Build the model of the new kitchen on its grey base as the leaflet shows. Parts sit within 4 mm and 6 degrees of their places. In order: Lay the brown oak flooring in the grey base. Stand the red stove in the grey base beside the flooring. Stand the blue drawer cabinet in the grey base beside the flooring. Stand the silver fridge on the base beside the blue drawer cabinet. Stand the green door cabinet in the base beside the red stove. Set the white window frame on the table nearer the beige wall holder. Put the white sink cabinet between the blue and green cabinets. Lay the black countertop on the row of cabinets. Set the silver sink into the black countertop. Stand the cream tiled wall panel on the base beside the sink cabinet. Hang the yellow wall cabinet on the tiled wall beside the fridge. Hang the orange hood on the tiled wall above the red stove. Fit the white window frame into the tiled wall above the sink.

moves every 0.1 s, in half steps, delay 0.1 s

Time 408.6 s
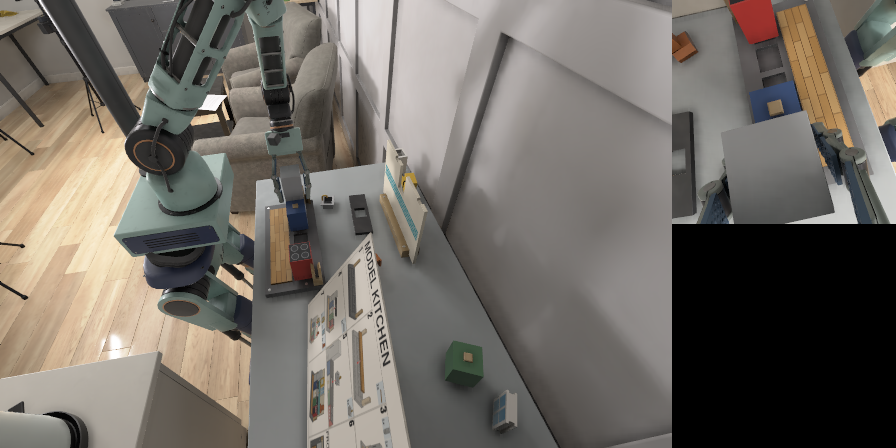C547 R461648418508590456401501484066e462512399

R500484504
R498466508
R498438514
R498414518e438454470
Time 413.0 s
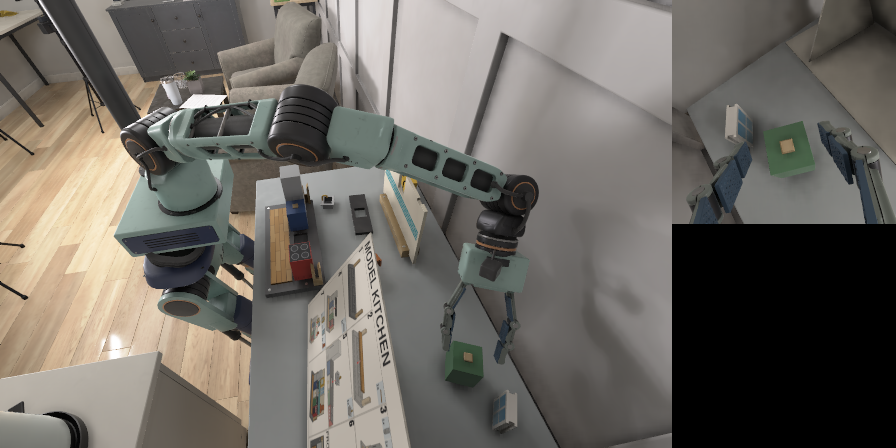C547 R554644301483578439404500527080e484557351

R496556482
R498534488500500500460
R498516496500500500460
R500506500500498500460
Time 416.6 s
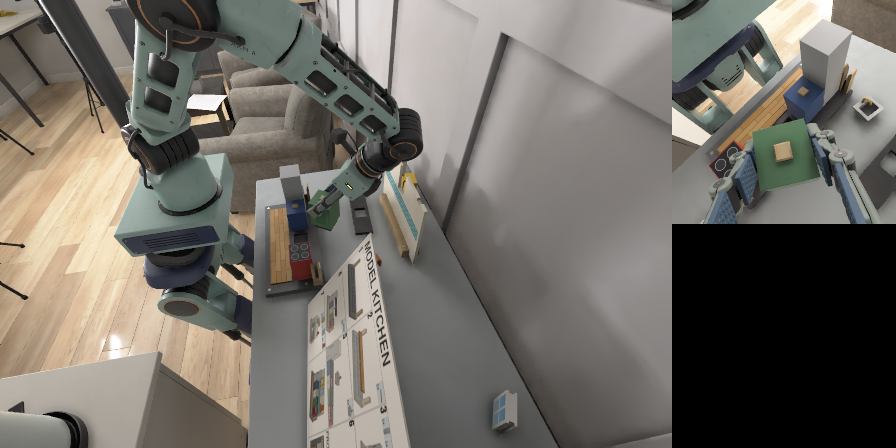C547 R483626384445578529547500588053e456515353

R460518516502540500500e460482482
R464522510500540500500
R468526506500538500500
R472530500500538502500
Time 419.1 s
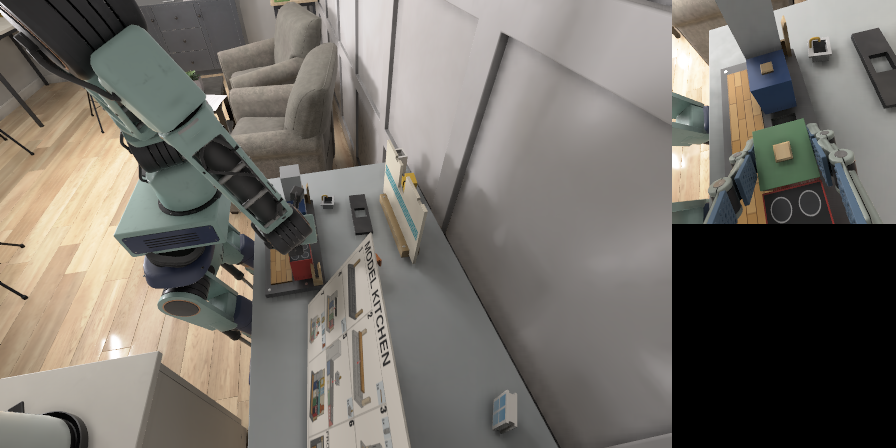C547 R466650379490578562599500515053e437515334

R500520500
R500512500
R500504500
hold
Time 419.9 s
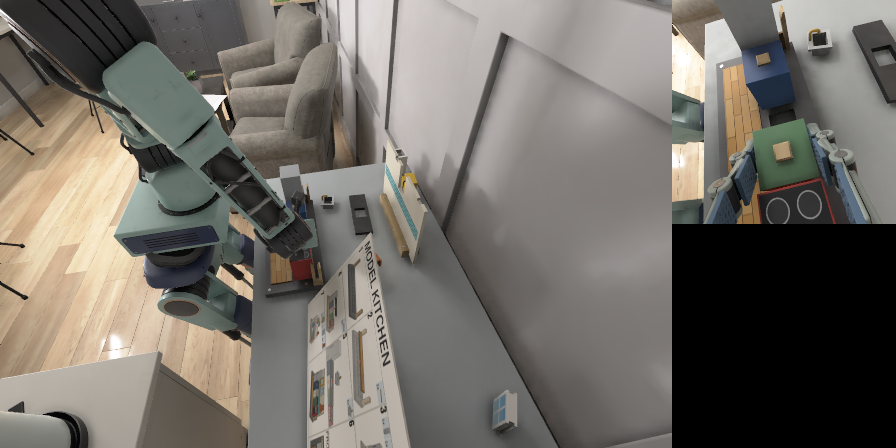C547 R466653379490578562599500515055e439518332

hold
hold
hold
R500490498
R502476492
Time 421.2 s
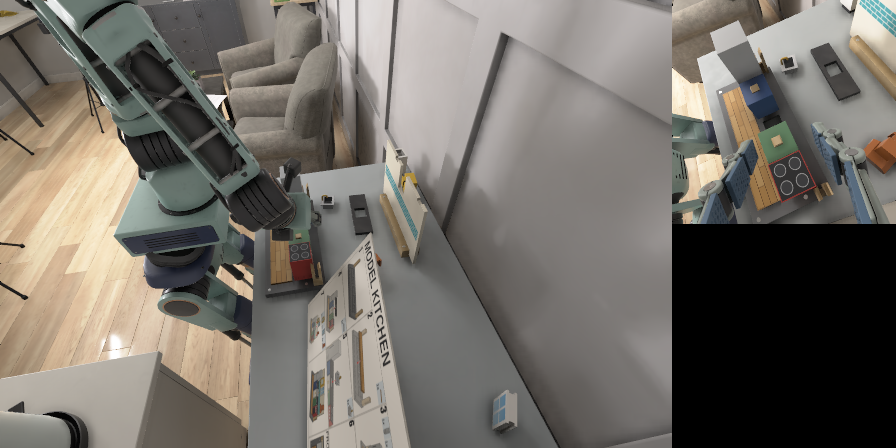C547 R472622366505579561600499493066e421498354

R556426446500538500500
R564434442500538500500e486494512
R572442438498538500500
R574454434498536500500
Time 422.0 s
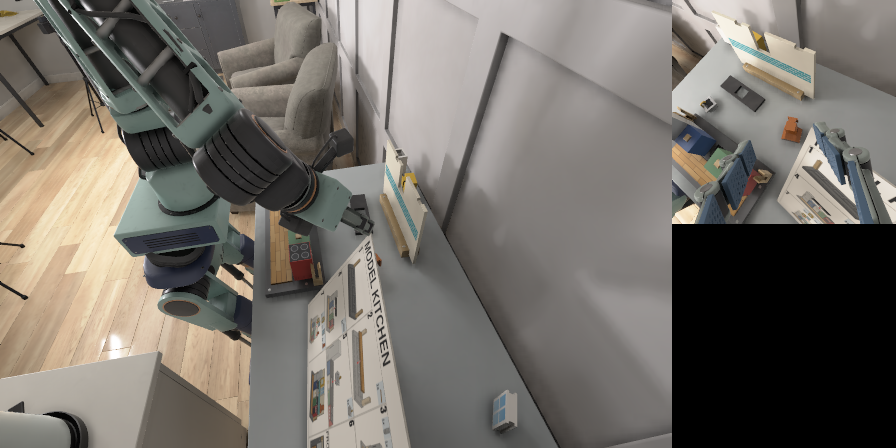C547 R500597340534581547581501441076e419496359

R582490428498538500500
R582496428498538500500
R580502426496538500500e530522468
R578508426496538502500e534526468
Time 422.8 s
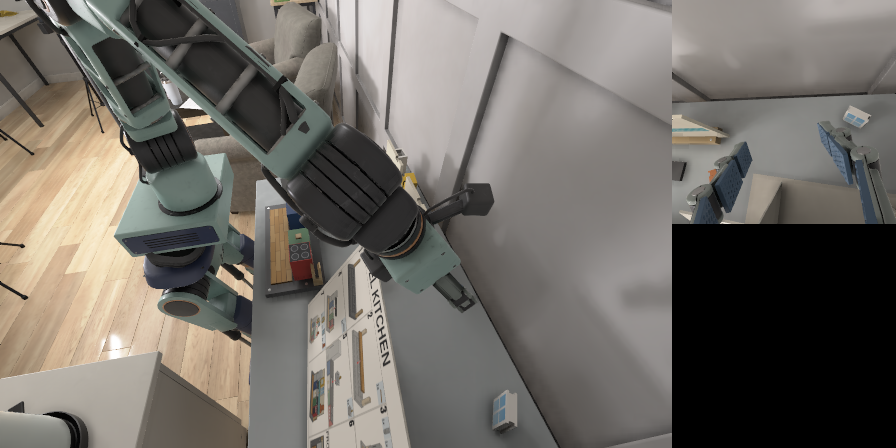C547 R535597308550584521536501407080e435507345

R572546430498538502500
R566556434498538502500
R560566440498538502500
R554576448498538502500
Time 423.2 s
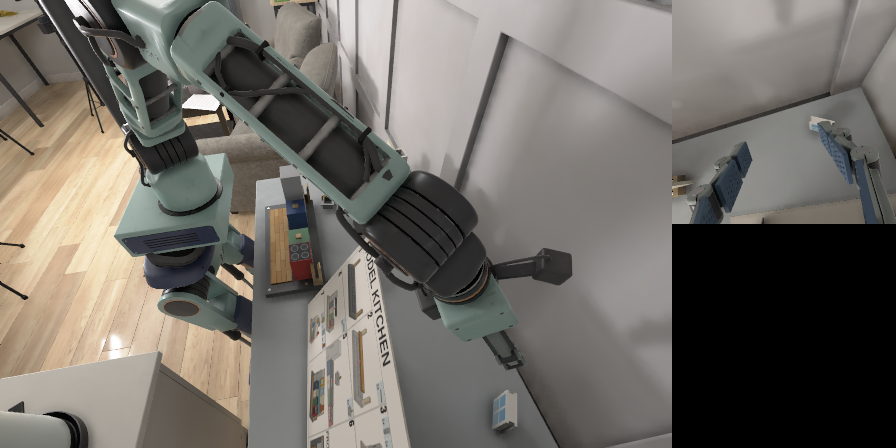C547 R550606293552585506509501400080e449517341

R544588456498540502500
R534596464498538502500
R524600474498536502500
R514600482498532502500
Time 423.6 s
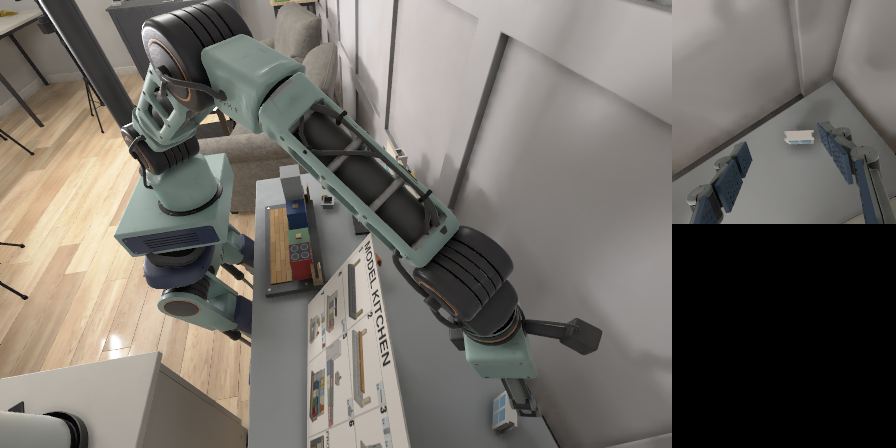C547 R560625283550586491480501402080e463530340

R506582490498524500500
R502558496498512500500
R498530498498504500500e508514496
R498512500e500504494
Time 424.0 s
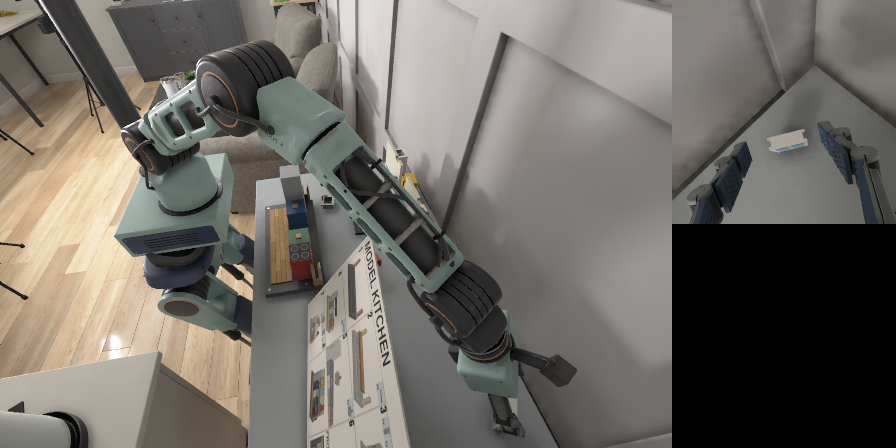C547 R563641280547587482464501407080e471539342

Re498500498
R500502502
hold
R500508500
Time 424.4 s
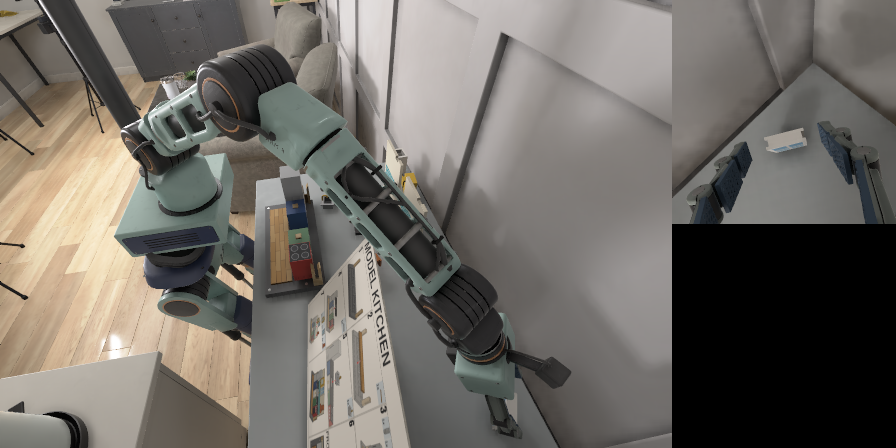C547 R563644280547586481463500407080e471539341

R502522500
R508542498
R516562496500502500500
R516564494
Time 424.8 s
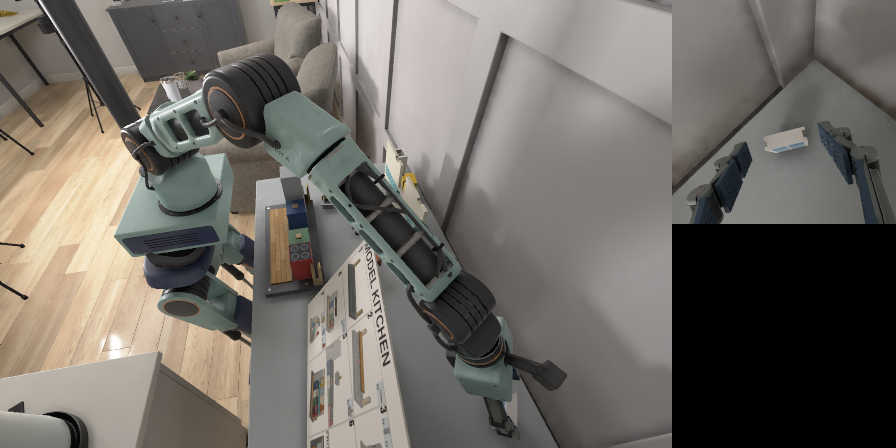C547 R563648280546587481463500407080e472543341

R512546494
R506522496
hold
hold
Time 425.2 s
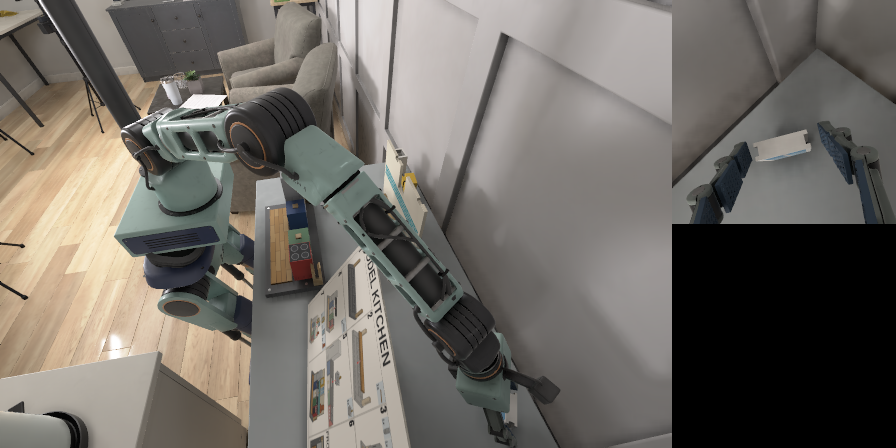C547 R566659279546587481462500407080e475552339

hold
R500500500500500500460
R500500500500500500460
R500500500500500500460
R500500500500500500460
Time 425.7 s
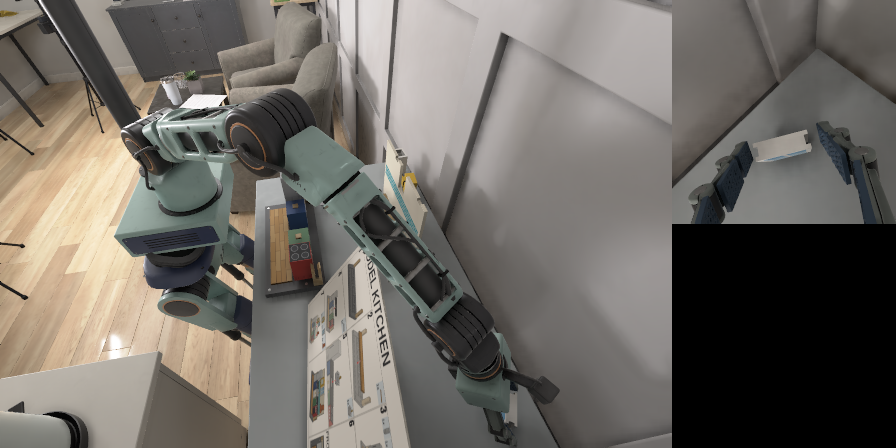C547 R566659279546587481462500407073e475552339

R500500500500500500460
R500500500500500500490
R500500500500500500490
R500500500500500500490
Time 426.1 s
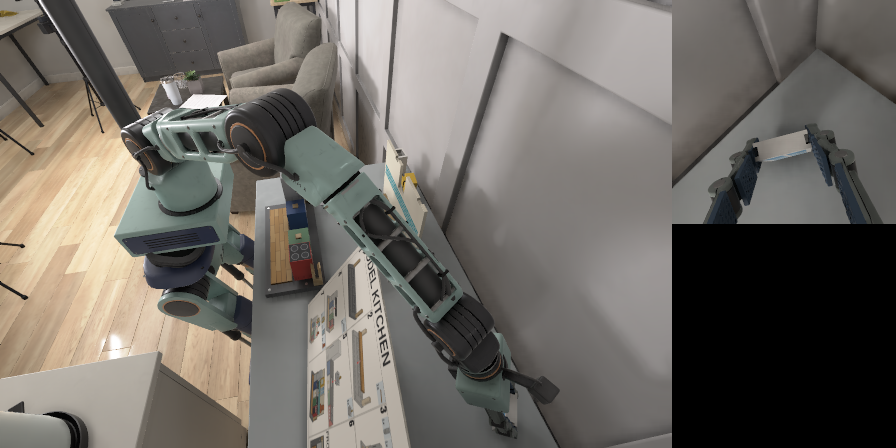C547 R566659279546587481462500407053e475552339

R500494500
R500482502500498500500
R498474520500492500500
R494476548500482500500
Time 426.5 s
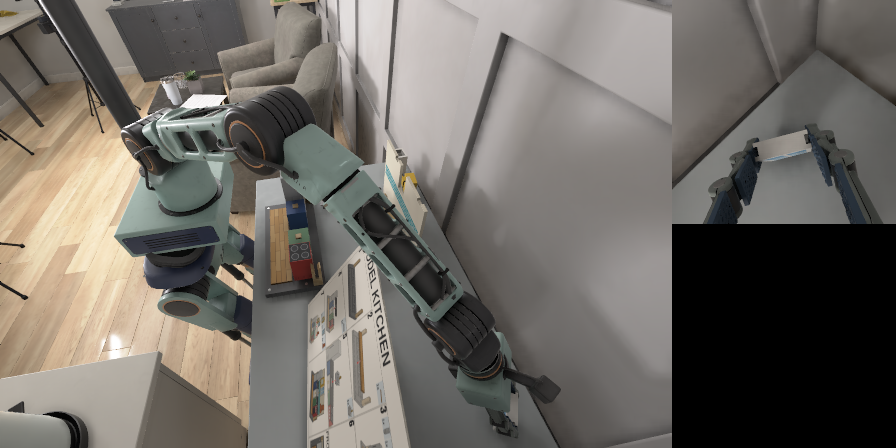C547 R566657280547587481463500407052e475550339

R490484568500472500500
R490492572500466500500
R490498572502464500500e472478480
R492500572502466500500e474484478
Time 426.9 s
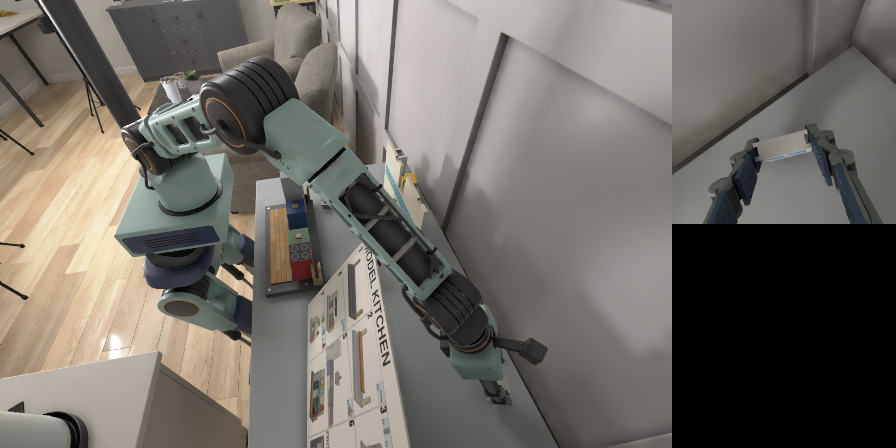C547 R564654292549586490481499402052e470542339

R492500572500466500500e478486482
R492500572500464500500
R490502572502464502500
R490504572502464500500
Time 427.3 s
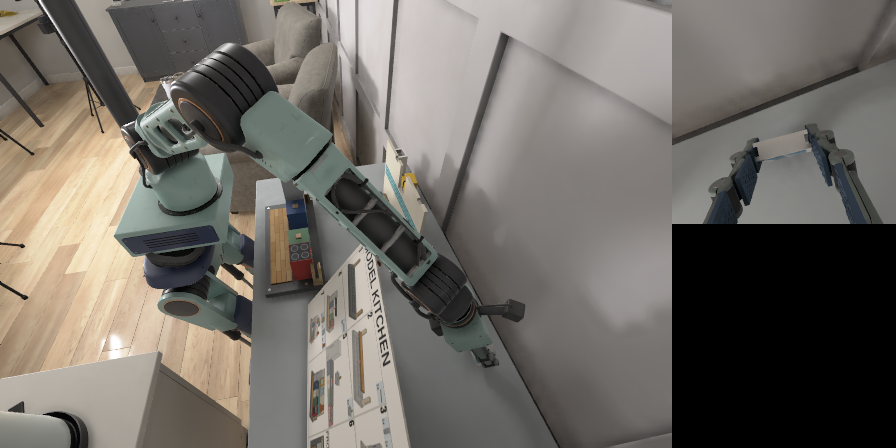C547 R563654308550586503508499400052e465538335

R490502570500466500500
R490500572500466500500
R490500572502464500500
R490502572502464500500
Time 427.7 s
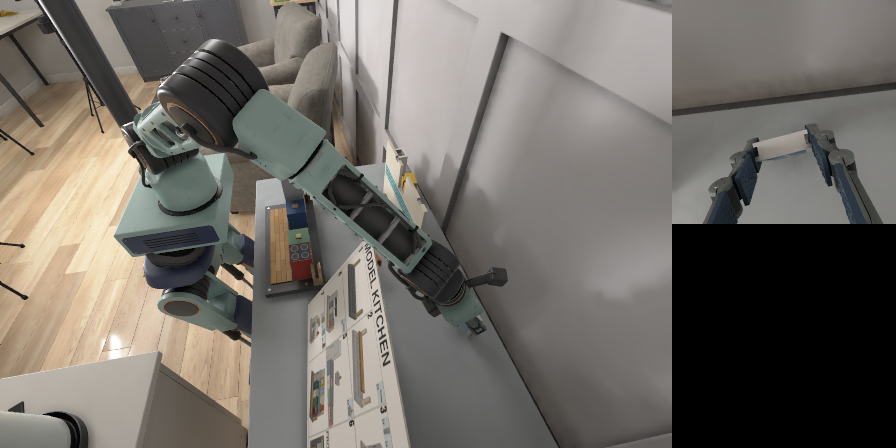C547 R560654324547587516534499406052e463537334

R490502570500466500500
R490500568500468500500e502504498
R492498556502474500500e500504498
R494500540502484500500e502502502
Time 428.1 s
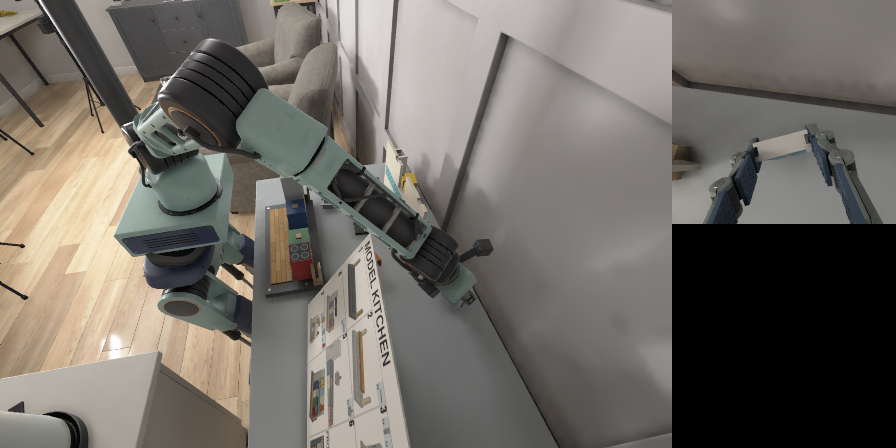C547 R558655340541587528557499418052e463537334

R498500526500492500500e502500502
R500500512
hold
hold
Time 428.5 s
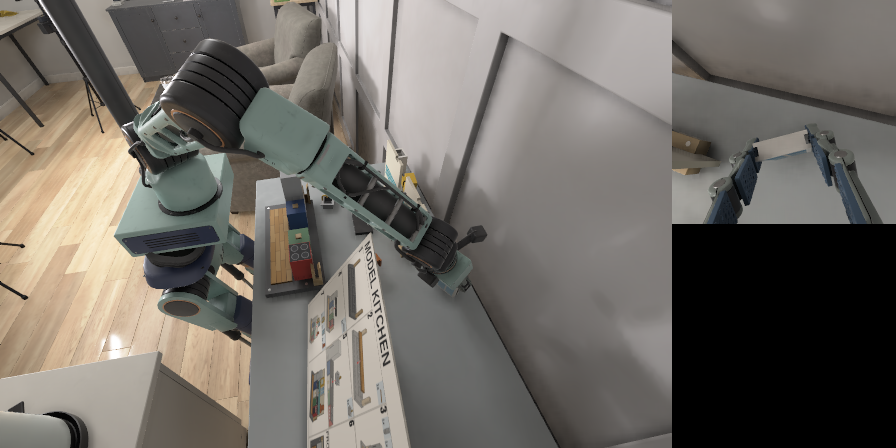C547 R558654346539587531563500423052e463537334

R500506498
R500512500
R500518500
R500520500
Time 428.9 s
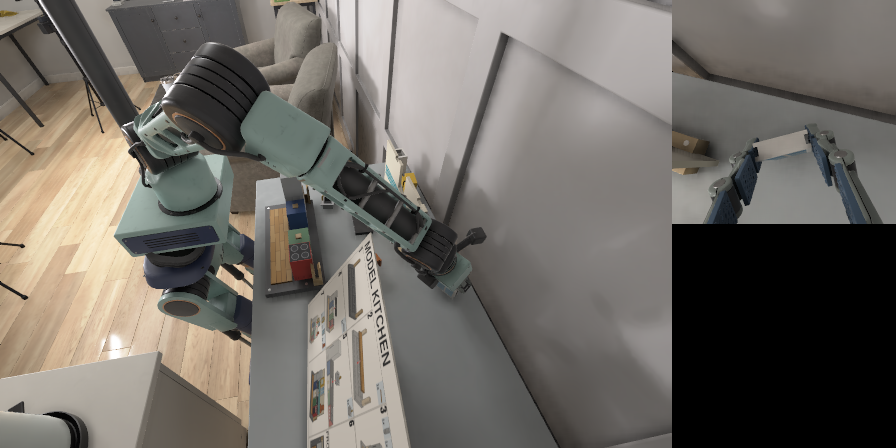C547 R557656346539587532563500423052e464538334

R500518500
R500514500
hold
hold
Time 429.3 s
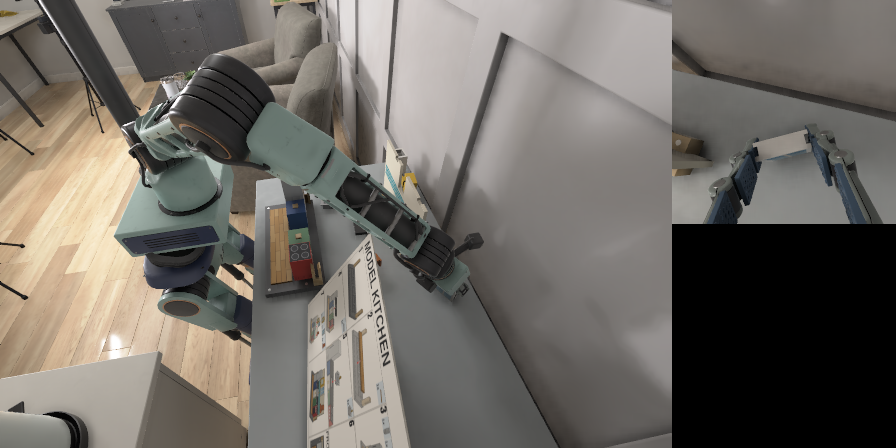C547 R557659346539586532563500422052e465541333

R500506500500500500513
hold
hold
hold
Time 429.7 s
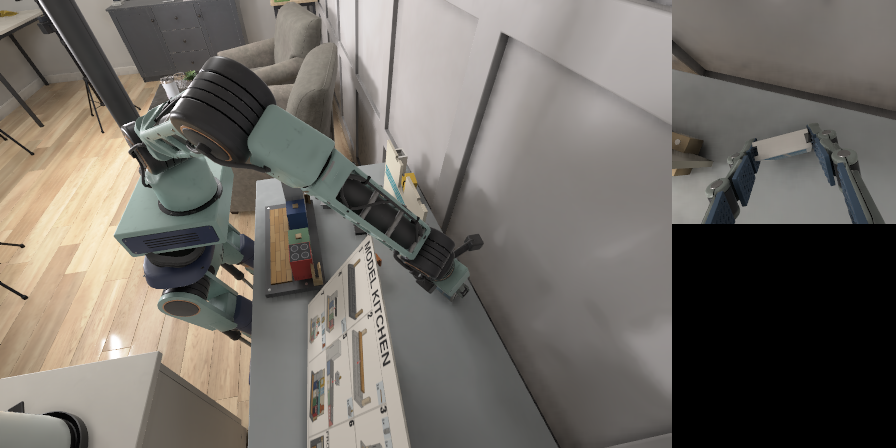C547 R557660346539586532563500422062e465541333

R496488498
R494474494
R490448492500498502500
R484420490498494502500
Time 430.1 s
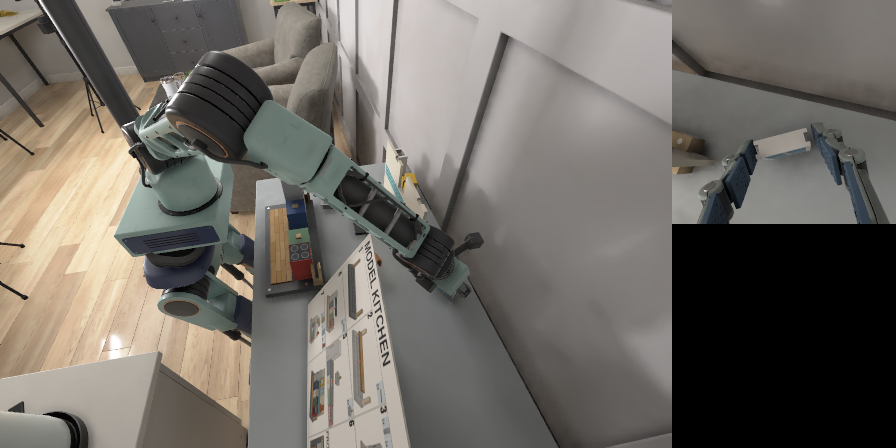C547 R557657345539586532563500422066e464539333

R480402494496484504500
R480402502494474508500
R484412514492468508500e490464528
R488422524490464508500e496474526
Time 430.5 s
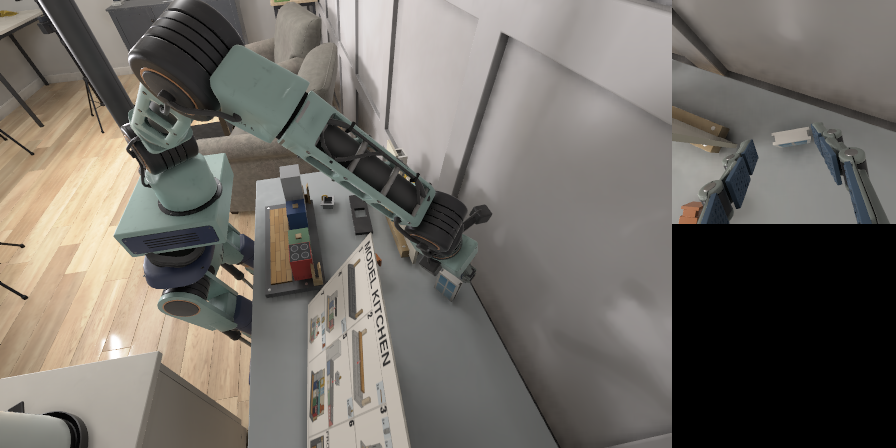C547 R553638344533589533571500430066e459528338

R488428534490462508500
R490436542490464508500
R492442550488464508500
R494448556488464506500
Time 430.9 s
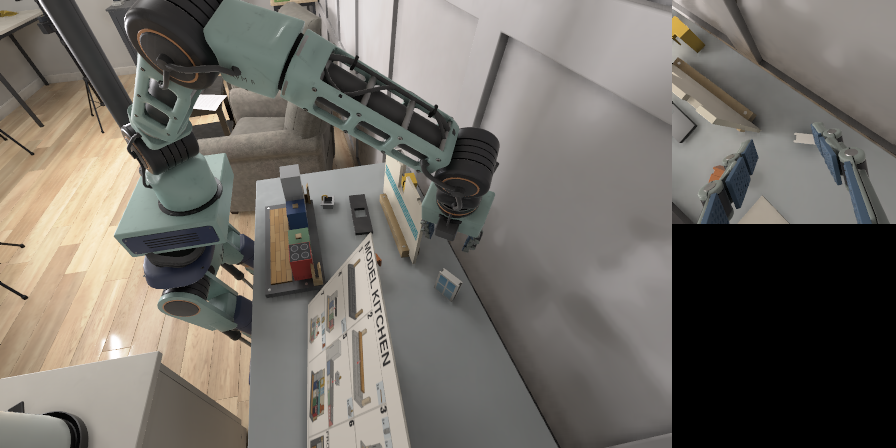C547 R550622351519593533588499452066e458522345

R494454562488462506500
R494460564488464504500
R494466568488464502500
R494470572488464502500
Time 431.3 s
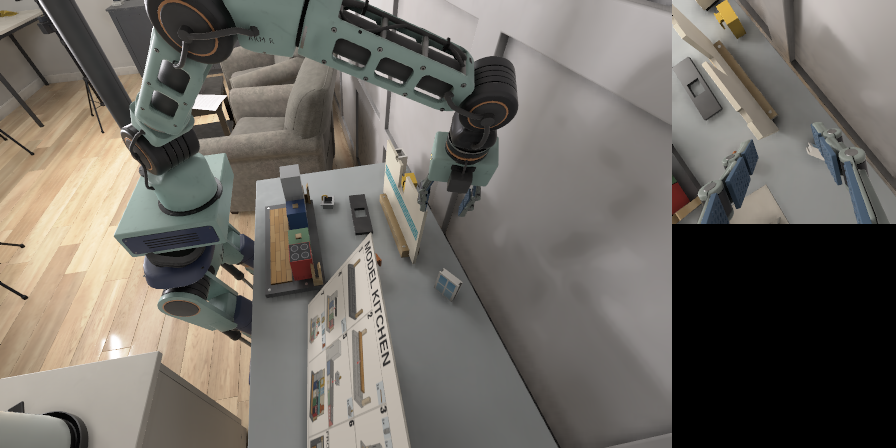C547 R549611364506596527597500478066e461518354

R494474574488464502514e512494536
R494480574488464502500e510496534
R494482574488466500500
R496484576488466498500
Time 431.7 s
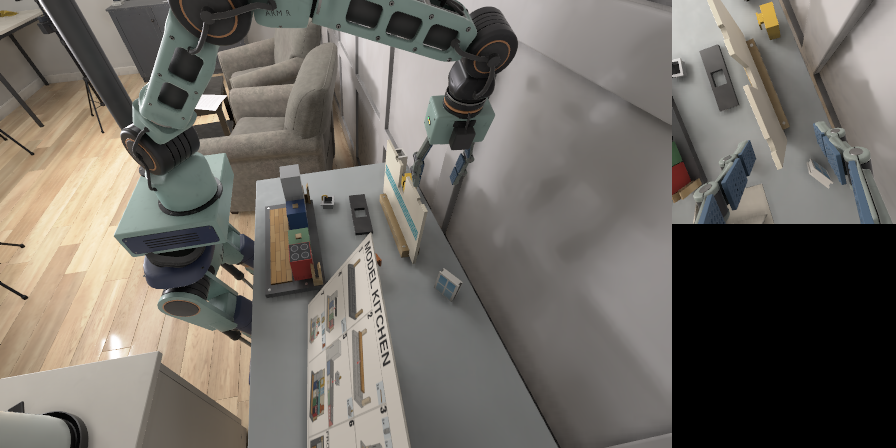C547 R548605380499598518600500506077e463516363

R494488576488464498500
R494492576488464496500
R494494576488464496500
R494494578488464494500
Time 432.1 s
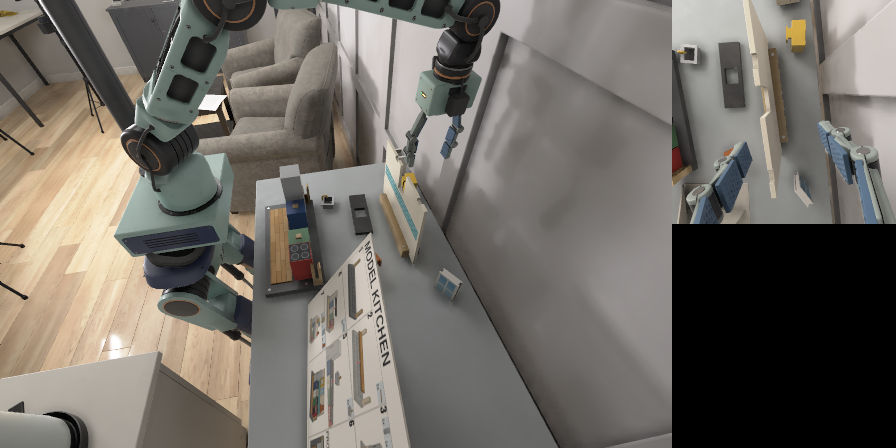C547 R547602397497600508595500532080e464515372

R496498578488466494500
R494502578490464494500e506502536
R494504576490464492500e506502532
R494506576490464492500
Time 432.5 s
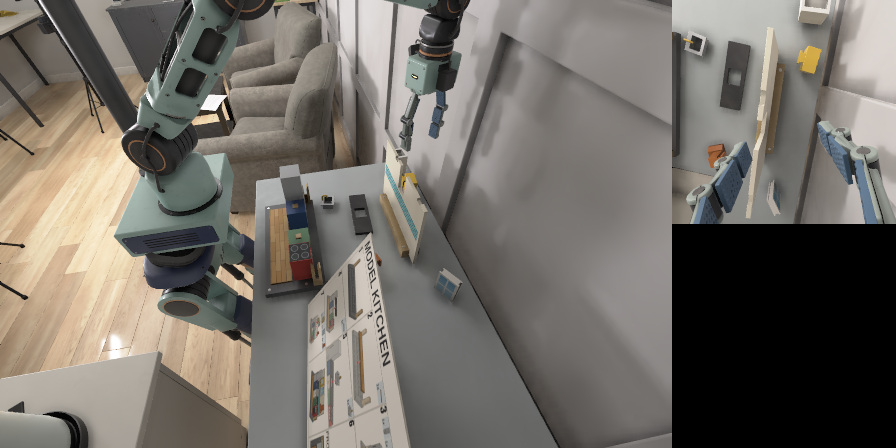C547 R546602412500600500584501554080e466515382

R494508576492466492500
R494512578492464490500
R492516574492464488500
R492520576494464488500
